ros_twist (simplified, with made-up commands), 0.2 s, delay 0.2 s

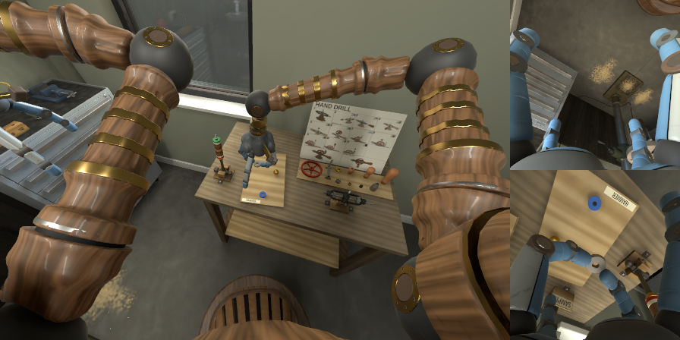R 610 -72 164, 0 0 -100, 50 87 0, 25, tips 0 -21 163, 120 0 175, 0 23 163, -124 0 173. L 489 532 427, 5 1 -100, -56 -83 -4, 195, tips 0 110 179, 110 0 179, 0 -110 179, -110 0 179. Camera 112 -8 761, 61 -7 -79, -10 -99 0

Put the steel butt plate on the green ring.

right_twist: {linear: {x: 0.084, y: 0.158, z: 0.161}, angular: {x: 0.00, y: 0.00, z: 0.00}}
right_gripper: {position: 0.010}
right_thumb: {thumb_x: 0.000, thumb_y: 0.000, thumb_z: 0.000}
right_index: {index_x: 0.000, index_y: 0.000, index_z: 0.000}
right_middle: {middle_x: 0.000, middle_y: 0.000, middle_z: 0.000}
right_ring: {ring_x: 0.000, ring_y: 0.000, ring_z: 0.000}
left_twist: {linear: {x: 0.002, y: 0.002, z: -0.001}, angular: {x: 0.00, y: 0.00, z: 0.00}}
left_gripper: {position: 0.195}
left_thumb: {thumb_x: 0.000, thumb_y: 0.000, thumb_z: 0.000}
left_index: {index_x: 0.000, index_y: 0.000, index_z: 0.000}
left_middle: {middle_x: 0.000, middle_y: 0.000, middle_z: 0.000}
left_ring: {ring_x: 0.000, ring_y: 0.000, ring_z: 0.000}
